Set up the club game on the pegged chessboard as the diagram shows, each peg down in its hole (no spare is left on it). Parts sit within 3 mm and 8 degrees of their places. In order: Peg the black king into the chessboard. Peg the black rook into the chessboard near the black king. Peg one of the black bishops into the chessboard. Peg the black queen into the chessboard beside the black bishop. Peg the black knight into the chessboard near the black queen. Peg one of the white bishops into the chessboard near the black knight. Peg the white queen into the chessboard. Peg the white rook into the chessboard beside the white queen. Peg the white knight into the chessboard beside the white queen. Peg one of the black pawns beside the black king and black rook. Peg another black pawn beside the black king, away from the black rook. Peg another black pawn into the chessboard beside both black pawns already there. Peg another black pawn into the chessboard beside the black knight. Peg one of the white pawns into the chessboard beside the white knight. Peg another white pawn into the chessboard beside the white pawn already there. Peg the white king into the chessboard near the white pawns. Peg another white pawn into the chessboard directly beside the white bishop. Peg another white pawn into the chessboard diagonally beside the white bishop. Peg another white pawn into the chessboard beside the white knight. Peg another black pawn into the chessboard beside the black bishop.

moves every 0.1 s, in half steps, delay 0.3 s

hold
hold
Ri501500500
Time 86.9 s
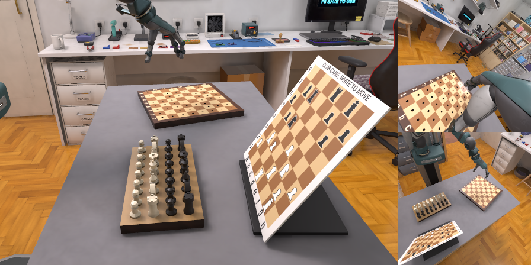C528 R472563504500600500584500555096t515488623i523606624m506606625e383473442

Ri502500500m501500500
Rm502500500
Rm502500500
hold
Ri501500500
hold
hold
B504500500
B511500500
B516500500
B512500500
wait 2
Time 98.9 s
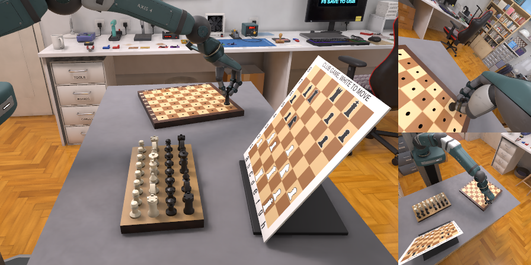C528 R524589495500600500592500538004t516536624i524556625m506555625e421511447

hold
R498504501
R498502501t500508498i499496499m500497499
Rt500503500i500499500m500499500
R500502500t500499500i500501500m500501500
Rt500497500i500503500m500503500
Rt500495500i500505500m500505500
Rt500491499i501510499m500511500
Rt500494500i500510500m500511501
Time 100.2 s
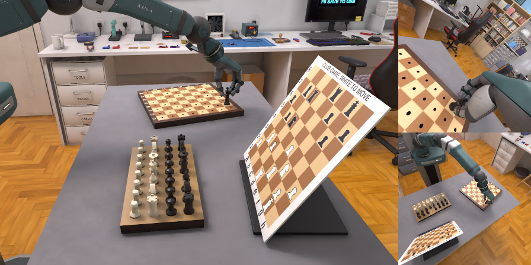C528 R524589495500600500592500538019t516529624i525564625m506563625e421511447

R500494500
R500488500
R500476500
R500460500
R499440496
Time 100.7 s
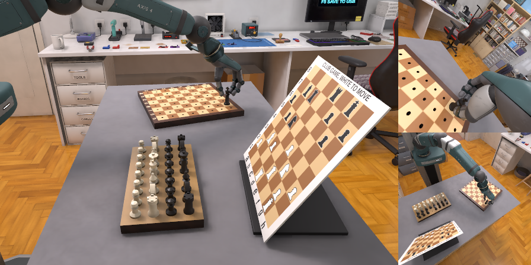C528 R524589495500600500592500538023t516528624i524566625m506566625e421511447

R496428484
R489446447500506500500t500504499i499499500m500498499
R480474411500512500500t499500500i500501500m500499500
R476492394500514500500t500503500i500499500m500498500
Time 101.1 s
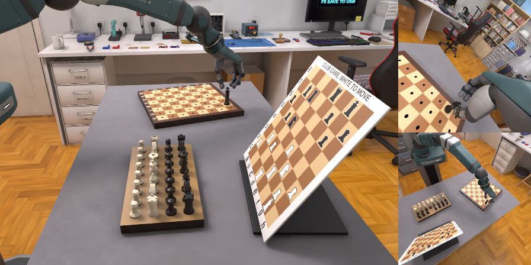C528 R524583495500600500592500538023t516528624i524566625m506566625e420508446

R476496392500514500500t500506498i500497499m500497499
R478498390500516500500t501510497i499495499m500496498
R478500390498516501500t500498501i500500501m500501501
R478500390498516501500i500501501
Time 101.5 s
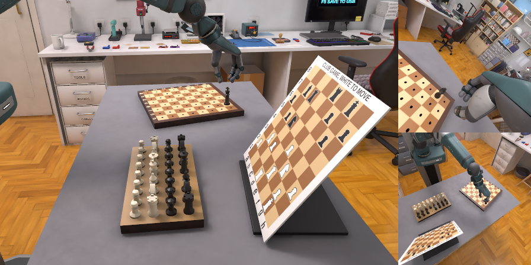C528 R520573479500600500595500532021t515530624i524566625m506565625e414494439

R478500390498516501500m500502501
R476500389498518501500
R476500389498518501500
R478500388500518500500
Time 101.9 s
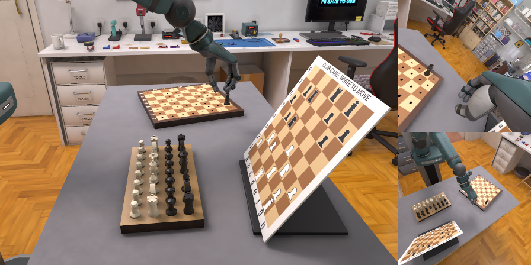C528 R516573459500600500598500522014t516534623i524563625m506563625e409485429

R479500389500518500500
R478500388498518501500
R476500389498520501500
R476498389500520500500
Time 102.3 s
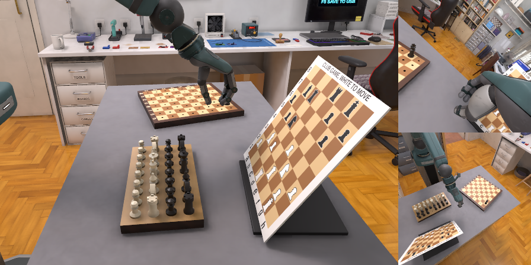C528 R511573436500600500600500509019t515530625i524564625m506564625e404479421

R476498389500520500500
R475500387498520501500
R475500387498520501500
R475502387500520500500
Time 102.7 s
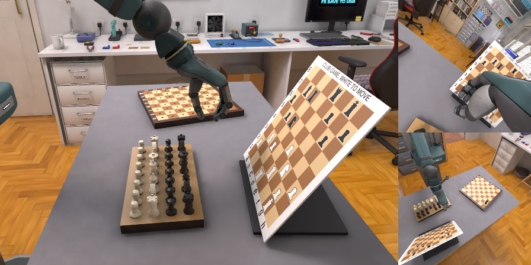C528 R505573410500600500600500493019t515530625i524564625m506564625e400476413

R476504389500520500500
R478506390500520500500
R478510398500518500500
R481516415498514501500
